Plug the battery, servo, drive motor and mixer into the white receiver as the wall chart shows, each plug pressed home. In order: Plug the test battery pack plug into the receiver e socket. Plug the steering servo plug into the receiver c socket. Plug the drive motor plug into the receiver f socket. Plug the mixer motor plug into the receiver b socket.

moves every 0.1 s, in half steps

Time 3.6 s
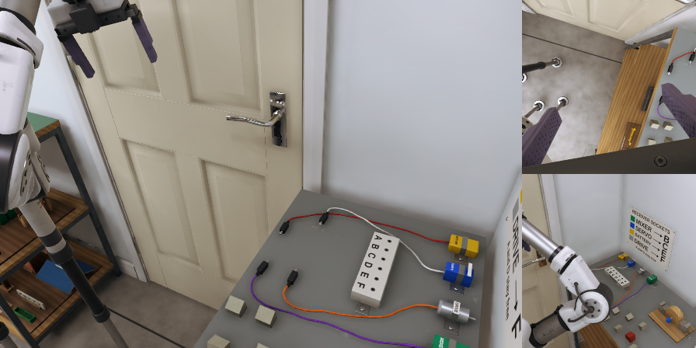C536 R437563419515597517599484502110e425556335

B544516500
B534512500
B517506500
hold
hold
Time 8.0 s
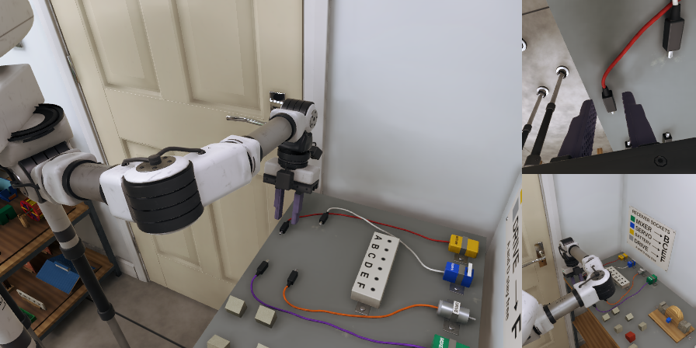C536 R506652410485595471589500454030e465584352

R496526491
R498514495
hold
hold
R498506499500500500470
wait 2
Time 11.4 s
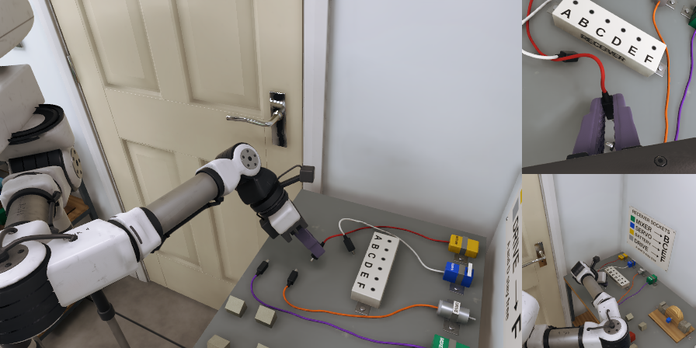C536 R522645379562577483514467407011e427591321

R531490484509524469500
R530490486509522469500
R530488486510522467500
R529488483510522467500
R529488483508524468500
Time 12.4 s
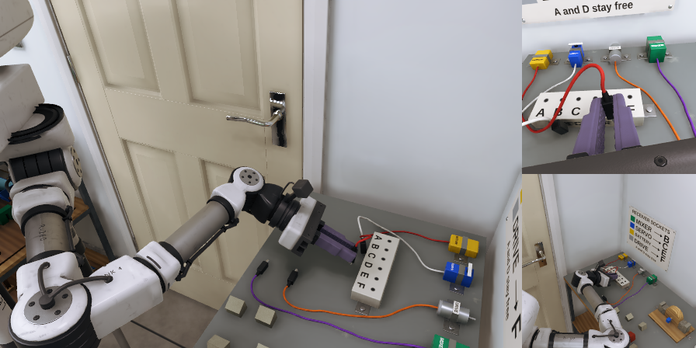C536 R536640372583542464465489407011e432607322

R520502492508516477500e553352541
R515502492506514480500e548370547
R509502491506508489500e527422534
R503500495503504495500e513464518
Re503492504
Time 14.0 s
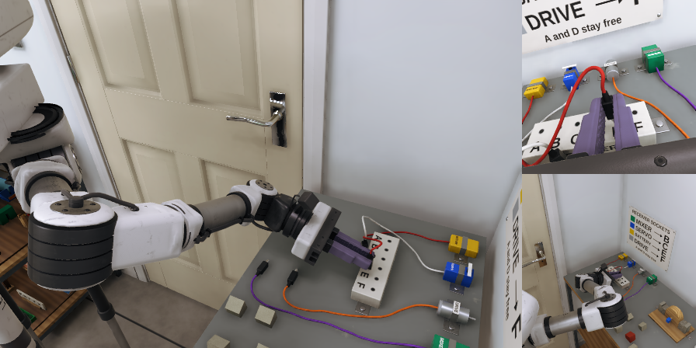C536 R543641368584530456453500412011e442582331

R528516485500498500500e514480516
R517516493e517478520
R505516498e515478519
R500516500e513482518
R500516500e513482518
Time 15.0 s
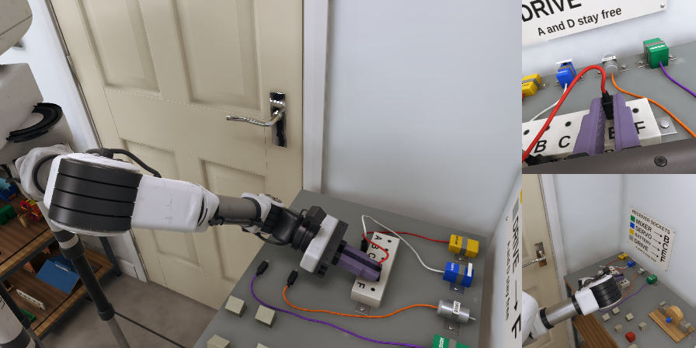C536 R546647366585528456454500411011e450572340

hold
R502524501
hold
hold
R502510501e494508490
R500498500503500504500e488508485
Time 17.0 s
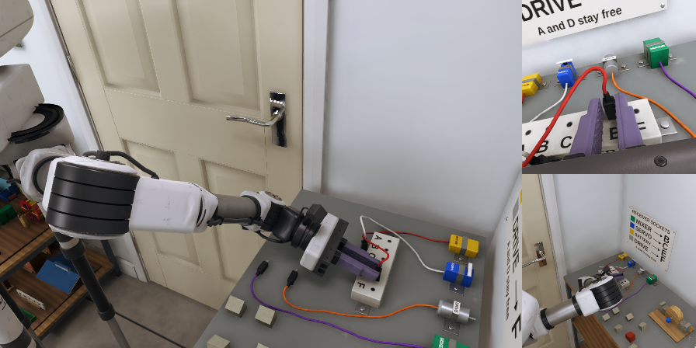C536 R546647366585530456454500411015e449573340

R481494510
R459488522500498500505e482500486
R444488539502490505500e466510469
R444494547503482511509e458520460
R458502555505476516500e458520460
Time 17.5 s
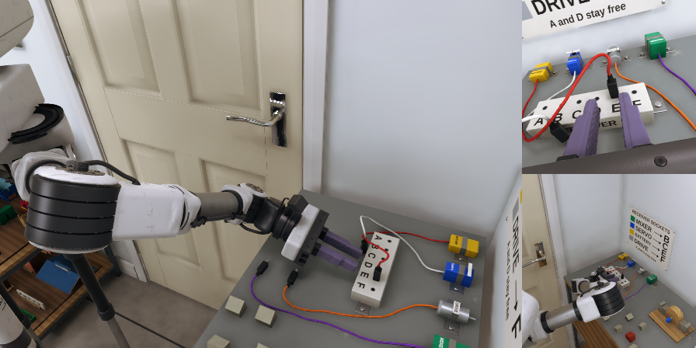C536 R536645373586533461459499409024e443574334

R478508556506470519500e463522467
R503510556506468519500e474522475
R519510550506470519500e486522484
R524508542504476513500e497518492
R518504530503482511500e498512495
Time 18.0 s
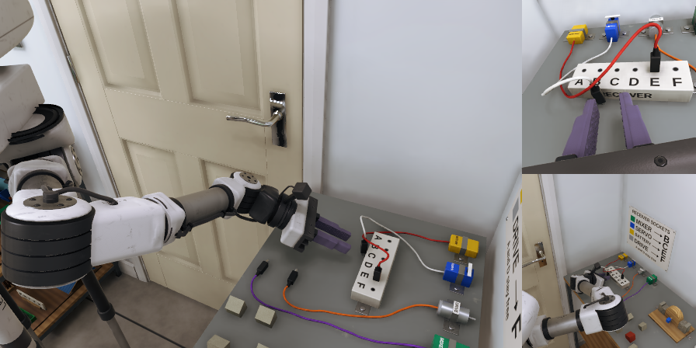C536 R536647386586548484482499402024e438579329

R510502516
R503502504501496503500
hold
hold
hold
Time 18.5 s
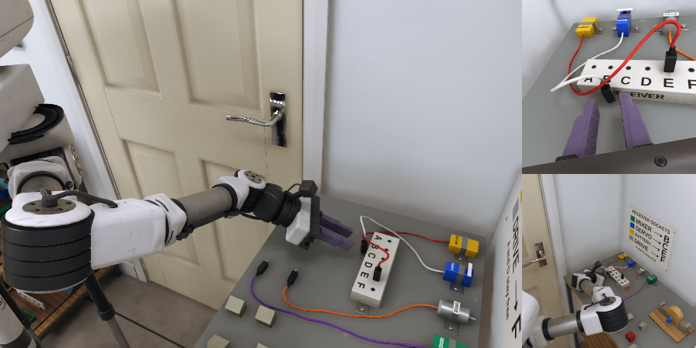C536 R537647388586550489487500401024e437580329

R507508499495500502497
R515516501487500502495
R522522500484500505500
R525522499486500506500
R526516498491500504500
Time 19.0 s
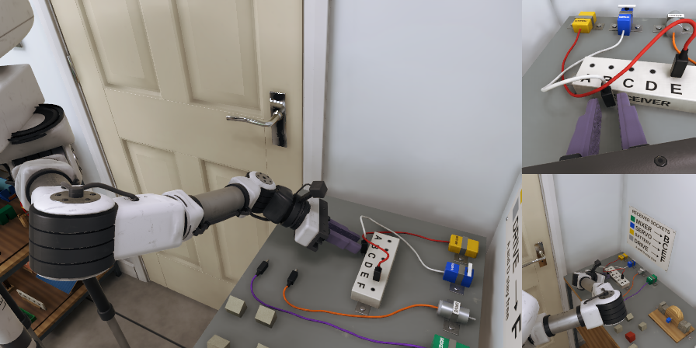C536 R542651387584552484487489401019e443580332

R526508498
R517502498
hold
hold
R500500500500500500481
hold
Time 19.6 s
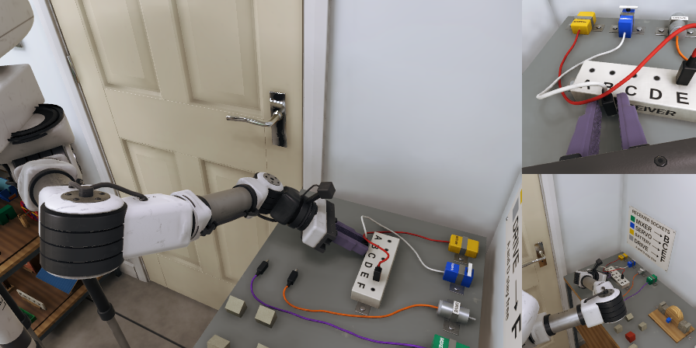C536 R545652387584552483487488401019e445581333

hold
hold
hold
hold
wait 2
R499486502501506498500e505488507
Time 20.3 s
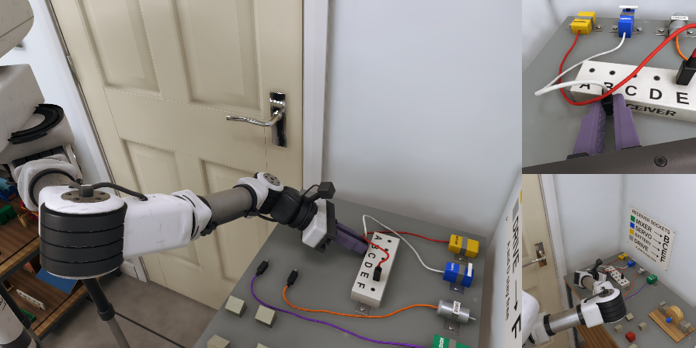C536 R545652387584552483487488401011e445581333

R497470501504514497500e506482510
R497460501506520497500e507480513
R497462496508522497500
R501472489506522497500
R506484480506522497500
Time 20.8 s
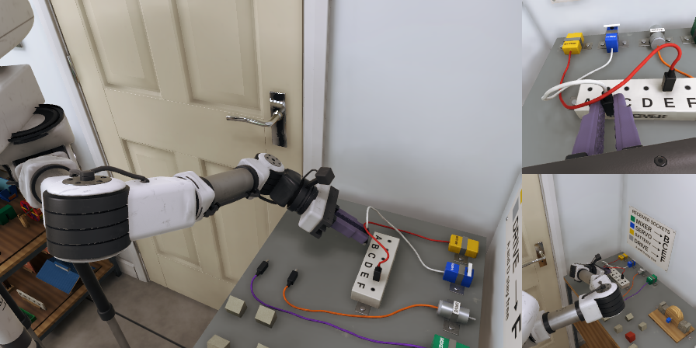C536 R544644386582551473472493404012e447577336

R509492478506522497500
R512494477506522497500
R508496480506520497500
R506498480505516496500
R504498488504510497500
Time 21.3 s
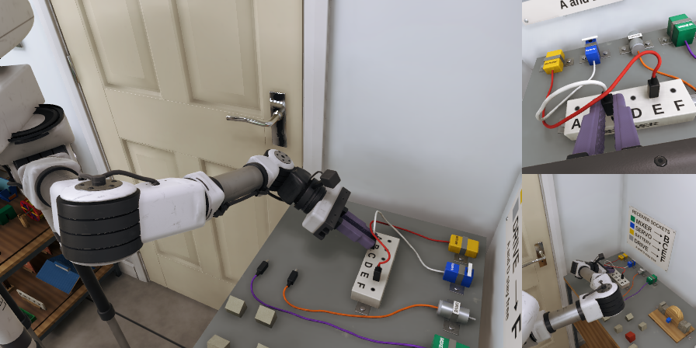C536 R547642381577550461455500411011e449580337

hold
hold
hold
R516500490
R530502482
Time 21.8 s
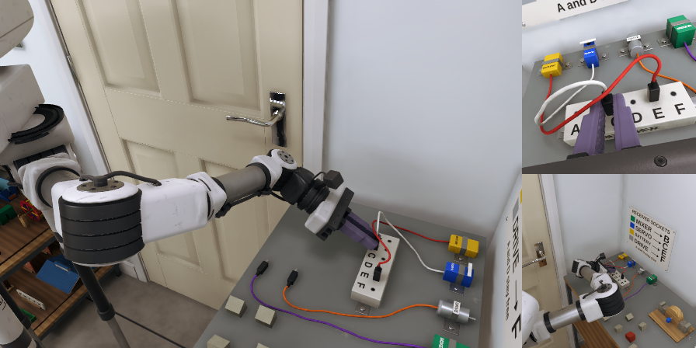C536 R549642379577550460454500411011e450580337

R527508483e505504503
R514516491e507506504
R504518497
R503520499
R500518500
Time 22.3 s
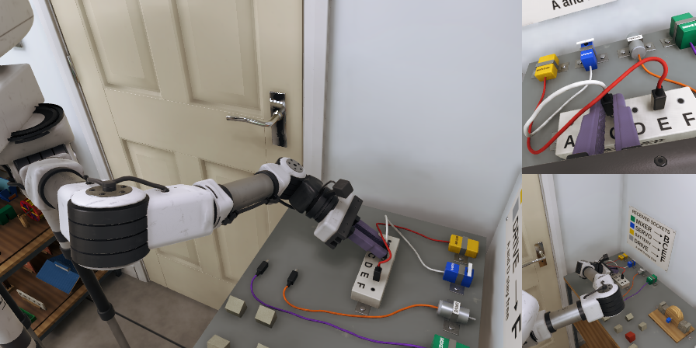C536 R552646378577550460454500411011e451582338

R500520500
R500526500
R500530500
hold
hold
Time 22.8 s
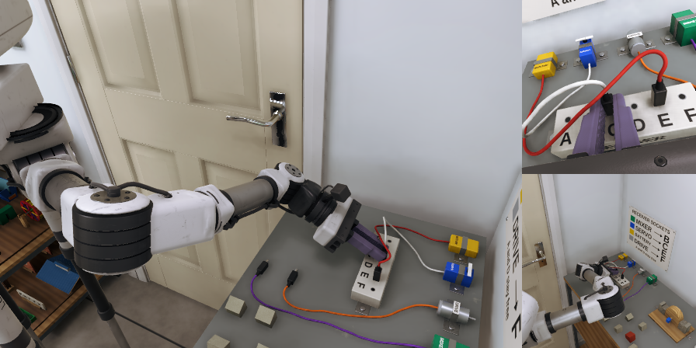C536 R552648378578548460454500411011e452585338

R500520500
hold
hold
R500508500503500504500
R500498500501500503500
R500496500
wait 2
R500496500500500500510
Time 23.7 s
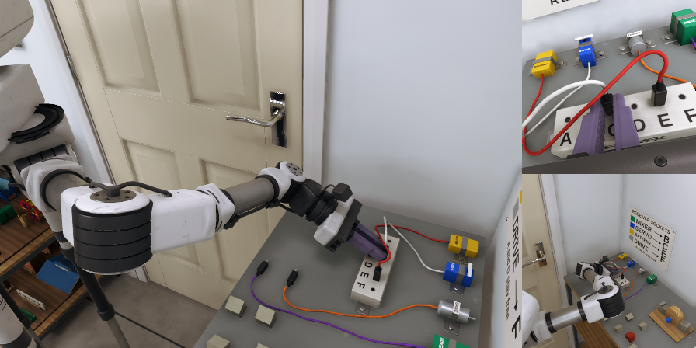C536 R552648378577549460454500411011e452584338

R500496500501500498504
hold
hold
hold
hold
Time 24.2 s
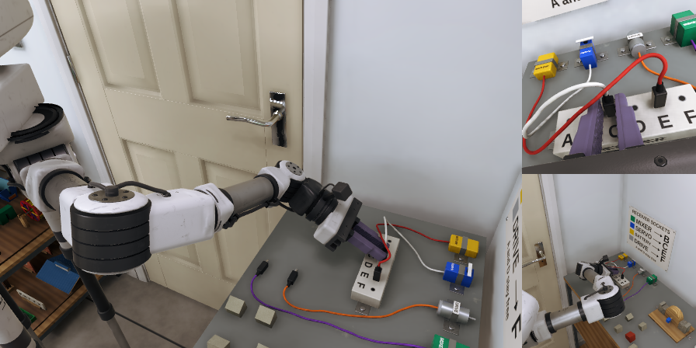C536 R552647378578549460454501411015e451584338

hold
hold
hold
R479492510
R460484520502502501503e491478500
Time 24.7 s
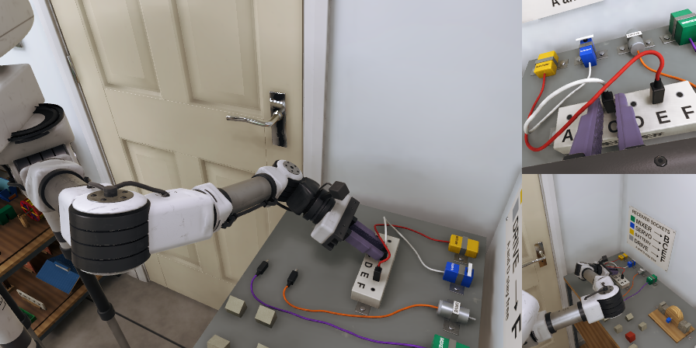C536 R549646379577549460454501411015e451584337

R448480518509508505500
R450484510517516507507
R459492497525522508500
R469498491529526508503
R472500488529526508500
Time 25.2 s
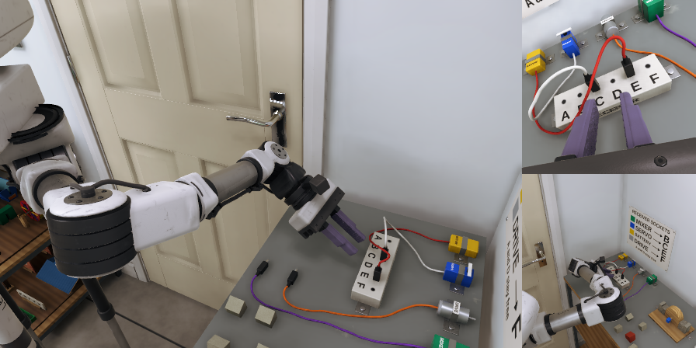C536 R539644379567561458440513421025e447582335

R472500488529526508504
R471500487529526508500
R472500488529526508503
R472500488528526510500
R473500491528526510500
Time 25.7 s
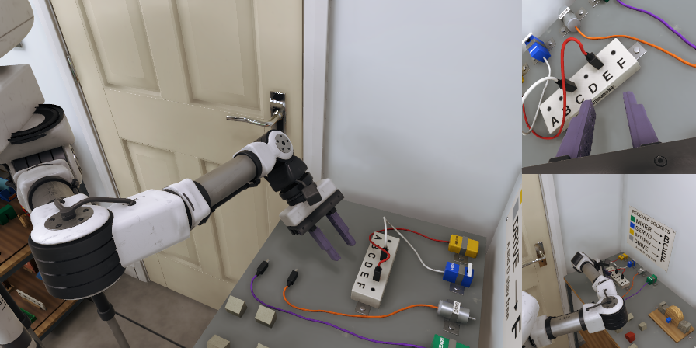C536 R532643376553576462422525442032e443585331

R473500491531526509500e482508486
R472500490529526508505e481508485
R472500490529526508500e478516482
R472502492529526508500
R473502491529526508500
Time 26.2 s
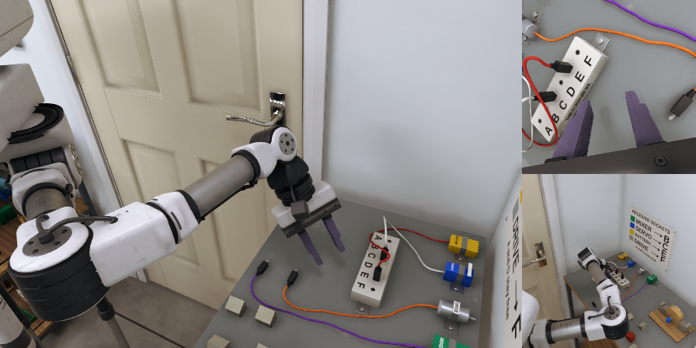C536 R525643374539588473410530469037e439589327

R472504492528524510500
R472504492529524508500
R474504493529526508503
R473504491529526508500
R473504491531526509500
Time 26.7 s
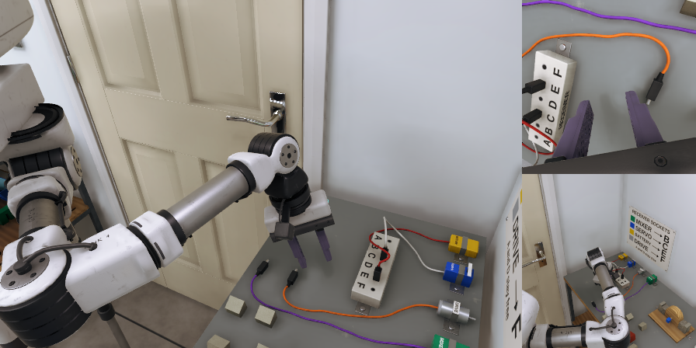C536 R518644373528595487404528494037e433595323

R472504492531526509500
R474504493528526510500
R474504493528524510500
R474506493529526508500
R474504493529526508500
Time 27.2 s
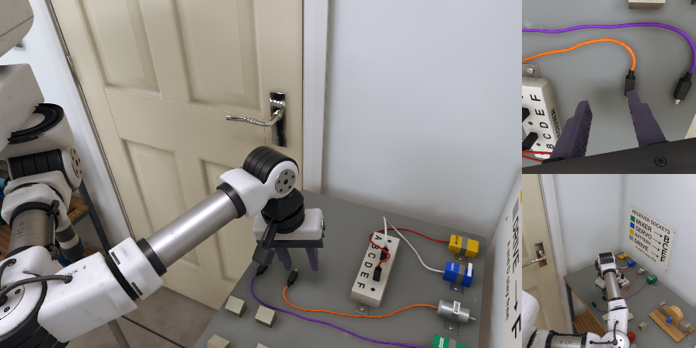C536 R511645371519598509405516525040e425603319

R476504494529526508500
R477504492529524508500
R477504492528522508500
R480502494521518507500
R488502498515514506500
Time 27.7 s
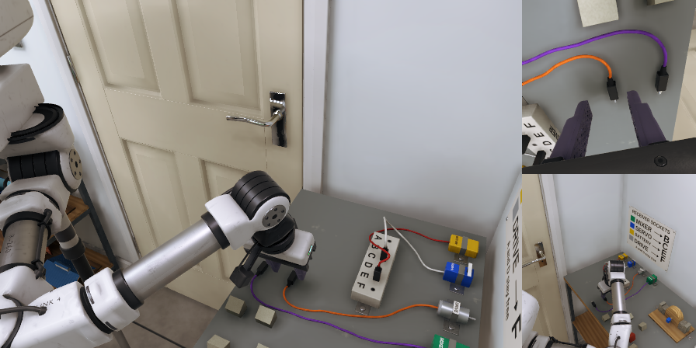C536 R506646369516595526410503544040e417610316

R494502499509508505500
hold
hold
hold
R503516506500500500494
R505534512500500500490
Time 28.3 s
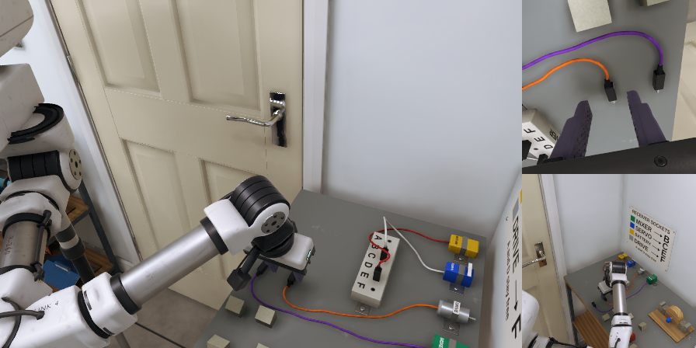C536 R505646369515594529412500547040e416612316

R508546515
R508544515498498499500
R507536513
R504528509
R503516504
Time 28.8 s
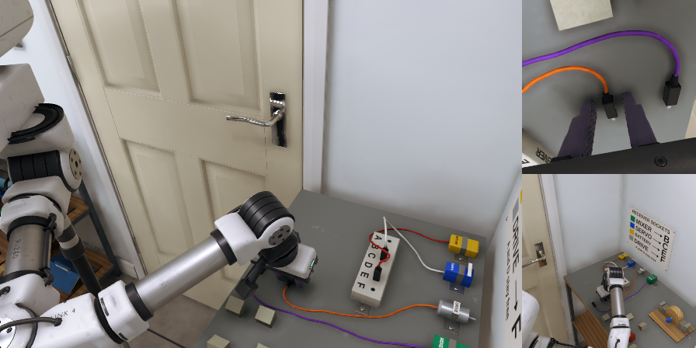C536 R507656373515594529411500546030e418616317

hold
R499508502502500501470
hold
hold
hold
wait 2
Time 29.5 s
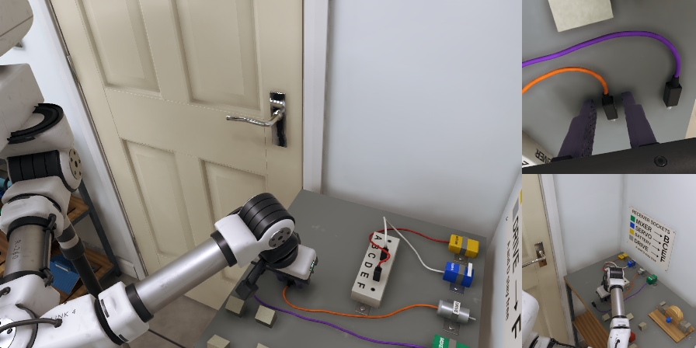C536 R507656373515594530411500546030e418616317

hold
hold
hold
R505508498
hold
hold
